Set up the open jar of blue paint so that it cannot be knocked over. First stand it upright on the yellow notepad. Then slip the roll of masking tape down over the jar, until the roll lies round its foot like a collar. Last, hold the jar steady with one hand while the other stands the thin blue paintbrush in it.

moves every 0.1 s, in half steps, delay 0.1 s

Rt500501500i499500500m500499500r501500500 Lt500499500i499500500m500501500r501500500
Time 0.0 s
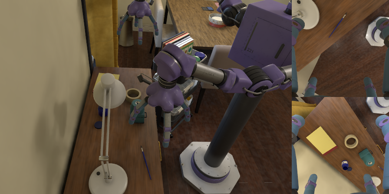C543 R500638535500600500513500401195t500390679i609500679m500609679r391500679 L527654385500600500487500599195t500610679i610500679m500390679r390500679

R498502498t500512500i488500500m500488500r512500500 L502504500t500488500i488500500m500512500r512500500
R497506494 L502508502i488500500m500512500r512500500
R497508494t500510499i489500499m500489499r511500499 L502510502t500490500i489500500m500511500r511500500
Rt500506499i490500499m500490499r510500499 Lt500494500i489500500m500511500r511500500
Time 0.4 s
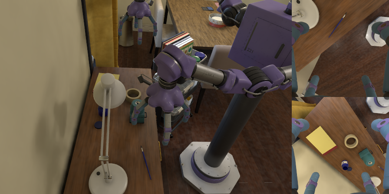C543 R499639534500600500513500401177t500402679i598500679m500598679r402500679 L527655385500600500487500599177t500599679i598500679m500402679r402500679

Rt500505500i489500500m500489500r511500500 Lt500495500i489500500m500511500r511500500
Rt500506500i488500500m500488500r512500500 Lt500495500i489500500m500511500r511500500
Rt500507500i487500500m500487500r513500500 Lt500493500i489500500m500511500r511500500
Rt500508500i488500500m500488500r512500500 Lt500492500i489500500m500511500r511500500
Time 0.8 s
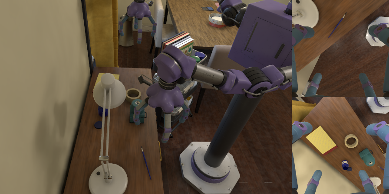C543 R499639534500600500513500401156t500409679i585500679m500585679r415500679 L527655385500600500487500599158t500592679i586500679m500414679r414500679

Rt500508500i488500500m500488500r512500500 Lt500492500i489500500m500511500r511500500
Rt500509500i488500500m500488500r512500500 Lt500492500i489500500m500511500r511500500
Rt500509500i488500500m500488500r512500500 Lt500491500i488500500m500512500r512500500
Rt500510500i488500500m500488500r512500500 Lt500491500i488500500m500512500r512500500
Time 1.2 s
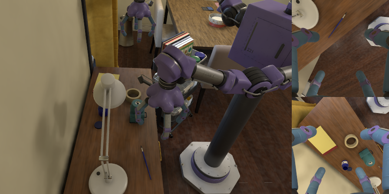C543 R499639534500600500513500401134t500418679i572500679m500572679r428500679 L527655385500600500487500599137t500583679i574500679m500426679r426500679

R500502498t500510500i488500500m500488500r512500500 Lt500491500i488500500m500512500r512500500
R496508496498500502500t500512500i488500500m500488500r512500500 Lt500491500i488500500m500512500r512500500
R493516491494500502500t500512500i488500500m500488500r512500500 Lt500489500i488500500m500512500r512500500
R491522487492500503500t500512500i488500500m500488500r512500500 Lt500488500i487500500m500513500r513500500
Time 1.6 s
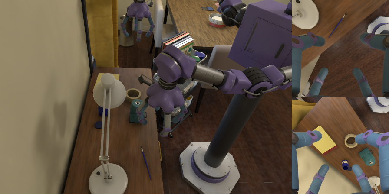C543 R499640533499600499513499401102t500434679i556500679m500556679r444500679 L527655385500600500487500599108t500569679i558500679m500442679r442500679

R489528483490500503500t500512500i488500500m500488500r512500500 Lt500488500i487500500m500513500r513500500
R488534479488500505500t500512500i488500500m500488500r512500500 Lt500487500i487500500m500513500r513500500
R486540475486502505500t500512500i488500500m500488500r512500500 Lt500487500i494500500m500506500r506500500
R485544469482502505500t500512500i488500500m500488500r512500500 Lt500487500i495500500m500505500r505500500
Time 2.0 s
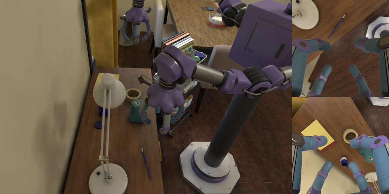C543 R497646530497600492513493401076t500447679i543500679m500543679r457500679 L527655385500600500487500599080t500556679i545500679m500455679r455500679

R485546465479502506500t500512500i488500500m500488500r512500500 Lt500496499i495500498m500505498r505500498
R483550460477504508500t500512500i494500500m500494500r506500500 Lt500487495i479500492m500521492r521500492
R484552456473506508500t500512500i495500500m500495500r505500500 Lt500495498i494500498m500506498r506500498
R484552453471508506500t500502499i494500498m500494498r506500498 Lt500485495i483500493m500517493r517500493
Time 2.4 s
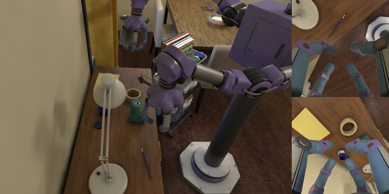C543 R493657521492597476512477403046t500464679i530500679m500530679r470500679 L527655385500600500487500599050t500540677i530500675m500470675r470500675

R486550451469510506500t500512494i478500490m500478490r522500490 Lt500504502i508500503m500492503r492500503
R486548447467512507500t500504499i495500498m500495498r505500498 Lt500503503i511500504m500489504r489500504
R486546445465514507500t500514494i484500491m500484491r516500491
R486542445463514507500t500496503i512500505m500512505r488500505
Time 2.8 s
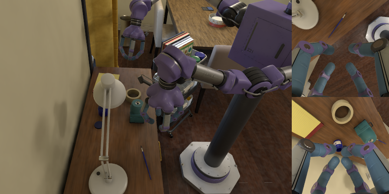C543 R490666511487590459507459409023t500474675i516500674m500516674r484500674 L527655385500600500487500599051t500539677i532500676m500468676r468500676

R486538445461516507500t500501500i500500501m500501500r500500501 Li503500501m500497501r497500501
R488534447459520505500t500495504i513500506m500513506r487500506
R488528451460522503500t500498502
R487524457460524503500t500498502
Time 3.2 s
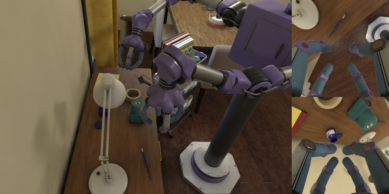C543 R487674498476573436497434425029t500474677i522500677m500523677r478500677 L527655385500600500487500599059t500540679i539500679m500461679r461500679

R487520463460524503500
R489516467460526503500
R490512475460528501500
R489508483460528501500
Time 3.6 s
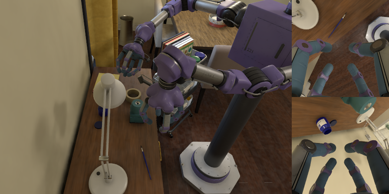C543 R485677491465555425488417445035t500472679i527500678m500527678r473500678 L527655385500600500487500599060t500540679i539500679m500461679r461500679

R489506493462528501500
R490504499462528501500
R494504505464526499500
R493504509466526499500
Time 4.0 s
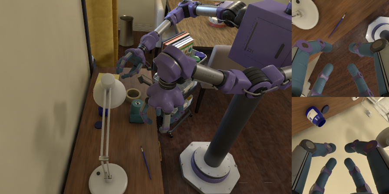C543 R482678488447531421478405478035t500472679i527500678m500527678r473500678 L527655385500600500487500599060t500540679i539500679m500461679r461500679

R495504516470526500500
R496504520472526500500
R496502524474524500500
R498502524476522500500
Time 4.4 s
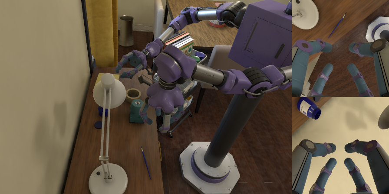C543 R480678492434516426476403500035t500472679i527500678m500527678r473500678 L527655385500600500487500599060t500540679i539500679m500461679r461500679

R500504524480520500500
R500504522482518499500
R500504522484516499500
R500504520486512501500
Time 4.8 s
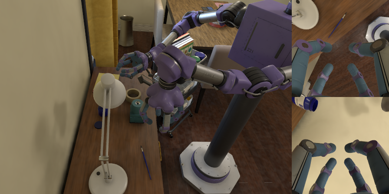C543 R479678498423505436477405521035t500472679i527500678m500527678r473500678 L527655385500600500487500599060t500540679i539500679m500461679r461500679

R503504516490510501500
R501502512492508499500
R502500506496506500500
R500500504
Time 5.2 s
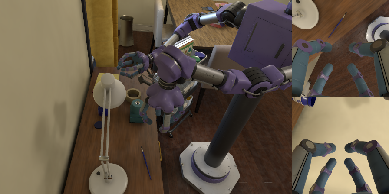C543 R480679501419500442479407529035t500472679i527500678m500527678r473500678 L527655385500600500487500599060t500540679i539500679m500461679r461500679

hold
hold
hold
R500504496487504493500 L506518502504514496500
R499506492475508484500 L511538507509530493500
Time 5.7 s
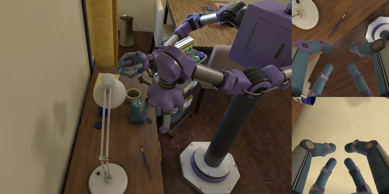C543 R480679501418500442479407529035t500472679i527500678m500527678r473500678 L527655385500600500487500599060t500540679i539500679m500461679r461500679

R497504488469510481500 L515552507513536493500
R495502488469510481500 L517554507512536495500
R493500487467510483500 L520556506514536495500
R489496487467512485500 L520554506514536497500
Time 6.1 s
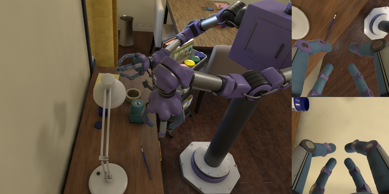C543 R479680499415499448471418549035t500472679i527500678m500527678r473500678 L530664387505600507510493599060t500540679i539500679m500461679r461500679

R485494487469514485500 L522554504516534497500
R483492485469516487500 L522554504516534499500
R479492484469516487500 L520552502518534501500
R475492482471518488500 L520550502518534501500
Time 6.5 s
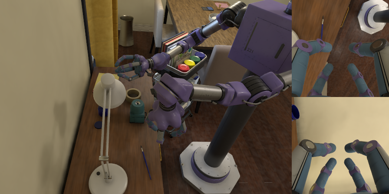C543 R476678497410497457469435569035t500472679i527500678m500527678r473500678 L535676388510598516535481592060t500540679i539500679m500461679r461500679

R472494480473520488500 L522548498518532503500
R470496475473522488500 L522548498520532506500
R468500471475524484500 L523548494521532510500
R467504463478524480500 L521544492521530512500
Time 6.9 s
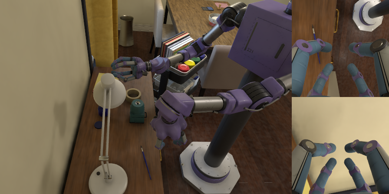C543 R470677493404498471475454585035t500472679i527500678m500527678r473500678 L540686389513596526557471577060t500540679i539500679m500461679r461500679

R468510453482522478500 L521542490521528512500
R469516443486522475500 L519538486523526514500
R474522428491518469500 L519534484523524518500
R479524414495514465500 L520530478522524522500
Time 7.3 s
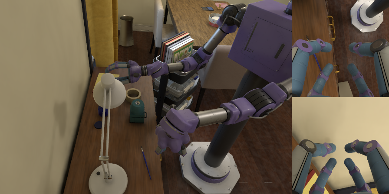C543 R462680484401510486484470594035t500472679i527500678m500527678r473500678 L544695387511591539575466557060t500540679i539500679m500461679r461500679

R488526405499508464500 L516526475522522524500
R496526399503502464500 L514524473520518526500
R506524398505496464500 L513516469520516530500
R512522399507492466500 L511510465517514532500
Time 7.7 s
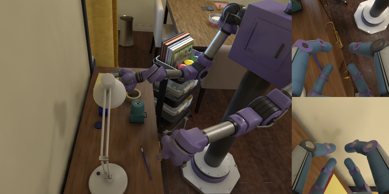C543 R460686465406535492483475595035t500472679i527500678m500527678r473500678 L547701382503585552588473539060t500540679i540500679m500461679r461500679

R518520399509488467500 L509506461515512533500
R524518400509486467500 L505502458515510533500
R530516402511484469500 L504498456513508535500
R534516402510482471500 L502494454511506537500
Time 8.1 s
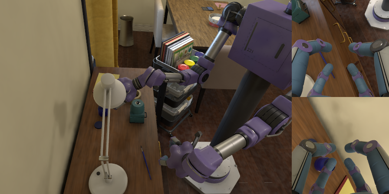C543 R464691443418556489470475592035t500472679i527500678m500527678r473500678 L549702375489578562596491528060t500540679i540500679m500461679r461500679

R540516407510480471500 L504490454507504539500
R541516411510480471500 L502488452507502539500
R545516415510478471500 L500486454505502539500
R551514420510476471500 L498484454503500538500
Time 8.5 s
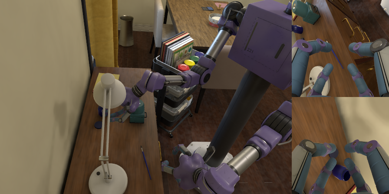C543 R472695423434573484453476585035t500472679i527500678m500527678r473500678 L548700365471568568596516525060t500540679i540500679m500461679r461500679

R554516428510476471500 L498482456501500538500
R556518430510476473500 L500482456499500538500
R557520438510478473500 L497482460499500538500
R561520443510478471500 L499484464497498538500
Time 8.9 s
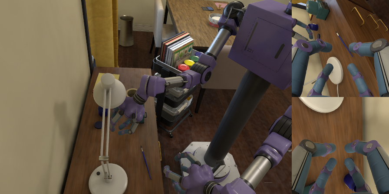C543 R484699407453586481435481573035t500472679i527500678m500527678r473500678 L547696356455557569588542524060t500540679i540500679m500460679r461500679

R562522451510478471500 L499488468497498540500
R564526457510478471500 L498490472495500540500
R567528465509480469500 L498492476493500538500
R567530471507482466500 L497496484493498538500
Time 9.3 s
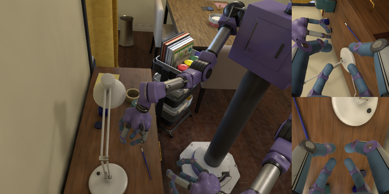C543 R499705396475595482421490560035t500472679i527500678m500527678r473500678 L546692349440543567572565522060t500540679i540500679m500460679r461500679

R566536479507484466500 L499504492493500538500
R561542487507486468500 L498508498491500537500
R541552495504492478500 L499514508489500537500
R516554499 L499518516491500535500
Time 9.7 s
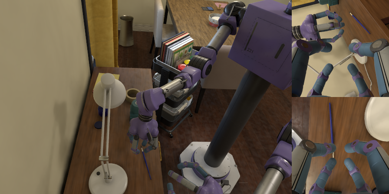C543 R512711391496599486414504551035t500472679i527500678m500527678r473500678 L546691346431531565555582518060t500540679i540500679m500460679r460500679

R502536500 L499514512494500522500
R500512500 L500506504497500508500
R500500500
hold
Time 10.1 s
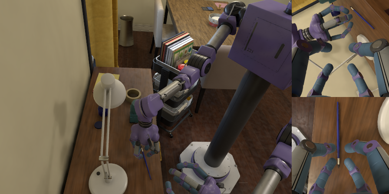C543 R516720391503599487413509549035t500472679i527500678m500527678r473500678 L545694348426521564537592513060t500540679i540500679m500460679r460500679

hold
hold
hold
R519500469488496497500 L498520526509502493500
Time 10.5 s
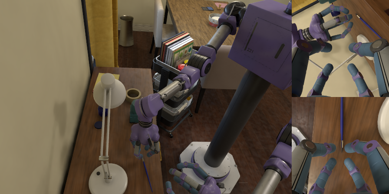C543 R516720391503599487413510549035t500472679i527500678m500527678r473500678 L545694348426521564537592513060t500540679i540500679m500460679r460500679

R533500441474494494500 L498542550515502483500
R519496445469498491500 L499554562520502480500
R489492467469502489500 L499550558518502481500
R481494486479502492500 L500544554515502483500
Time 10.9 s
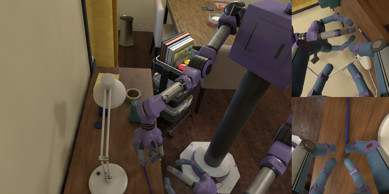C543 R520720382507596473413519545035t500472679i527500678m500527678r473500678 L545701357429522567546586521060t500540679i540500679m500460679r460500679

L500536544513502485500
L502520524
hold
L500500502
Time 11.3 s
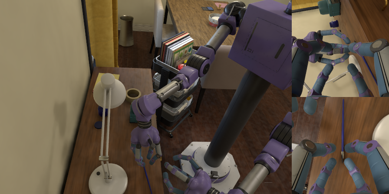C543 R518719379511593464414527543035t500472679i527500678m500527678r473500678 L545708366431522569554579528060t500540679i540500679m500460679r460500679

hold
hold
R518500473492504497500 L515496483
R532502448486510495500 L531490466496500502500
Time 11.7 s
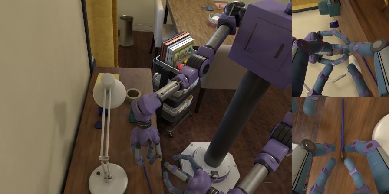C543 R518719379510592463414527544035t500472679i527500678m500527678r473500678 L546708366432522570554579528060t500540679i540500679m500460679r460500679

R514500449482518497500 L535486459494502503500
R483496468482520499500 L527486468
R477496488488514499500 L513490483
R490498495494506500500
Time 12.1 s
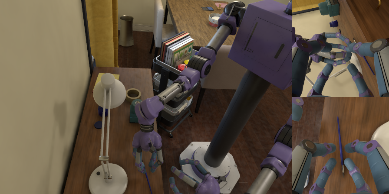C543 R519718370508587452420535550035t500472679i527500678m500527678r473500678 L552706359432523569553581525060t500540679i540500679m500460679r460500679

hold
hold
hold
R500502500
R500506500
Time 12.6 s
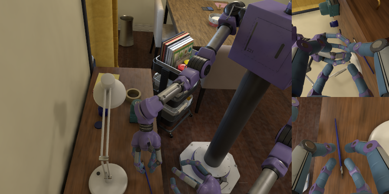C543 R519718370507587450421535550035t500472679i527500678m500527678r473500678 L552706358432523569553581525060t500540679i540500679m500460679r460500679

R500510500
R500510498
R500510498
R500512500
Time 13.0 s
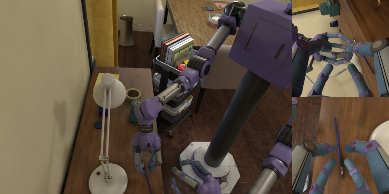C543 R519720370507587451421535550035t500472679i527500678m500527678r473500678 L552706358432523569553581525060t500540679i540500679m500460679r460500679

R500512500
R500512500
R500510500
R500510500
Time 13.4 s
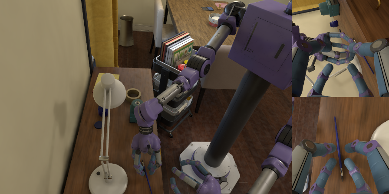C543 R519722369507587451421535550035t500472679i527500678m500527678r473500678 L552706358432523569553581525060t500540679i540500679m500460679r460500679

R500510500
R500512500
R500510500
R500510500
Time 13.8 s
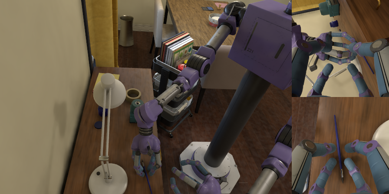C543 R519725369507587450421535550035t500472679i527500678m500527678r473500678 L552706358432523569553581525060t500540679i540500679m500460679r460500679

R500510500
R500512500
R500512500
R500498500
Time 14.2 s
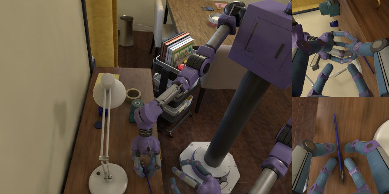C543 R519726369507587450421535550034t500472679i527500678m500526678r473499678 L552706358432523569553581525060t500540679i540500679m500460679r460500679

Rm500503502r498501502
hold
Rr499500500
R500502500r499500500
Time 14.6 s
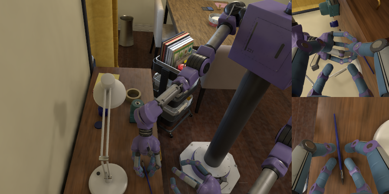C543 R519726369507587451421535550036t500472679i527500678m500528679r473500679 L552706358432523569553581525060t500540679i540500679m500460679r460500679

hold
Rt500505500i496500500m500495500r505500500
R500504502
R500506506t500505500m500495500r505500500
R500504506t500505500i496500500m499495500r505500500
R500504506t500505500i496500500m499495500r504501500
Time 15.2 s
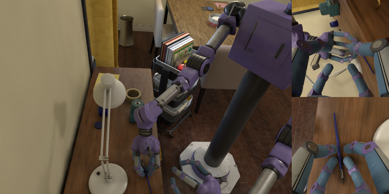C543 R519727370507587451421535550026t500477679i524500678m501523679r477499679 L552706358432523569553581525060t500540679i540500679m500460679r460500679

R500504504t500505500i496500500m499496500r504501500
R500506506t500505500i496500500m499496500r504501500
R500506506t500505500i496500500m499496500r504501500
R500506504t500505500i495500500m499496501r504501501
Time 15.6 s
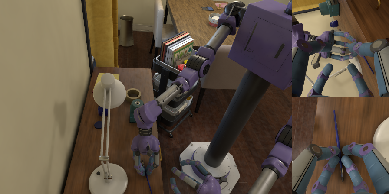C543 R519727371507587450421535550012t500484679i519500679m501516678r484499678 L552706358432523569553581525060t500540679i540500679m500460679r460500679

Rt500505500i495500500m499497501r503501501
Rt500505500i495500500m499497501r503501501
R502504500t500506499i495500500m499495500r504501500
Rt500506499i494500500m499495500r505501500
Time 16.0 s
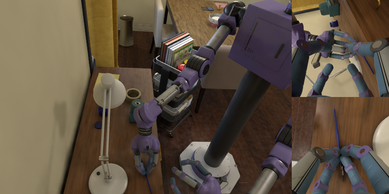C543 R518727372507587451421535550004t500488680i514500679m501512679r488499679 L552706358432523569553581525060t500540679i540500679m500460679r460500679

Ri493500499m499494499r506501499
Ri492500498m499495499r506501499
Rt500508496i491500495m499492496r507501496
hold
